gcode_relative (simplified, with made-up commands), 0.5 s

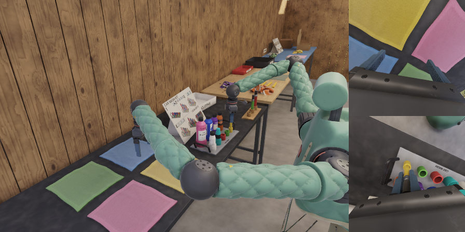R 522 -427 102, 0 0 -100, -31 95 0, 15. L 888 175 183, 0 0 -100, 0 100 0, 110. Base. Camera 401 1067 774, 31 -87 -39, -95 -32 -5

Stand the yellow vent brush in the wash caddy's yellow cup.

T1 G91 G1 X0.0 Y0.0 Z-7.5 A0.0 B0.0 C0.0 S9.7
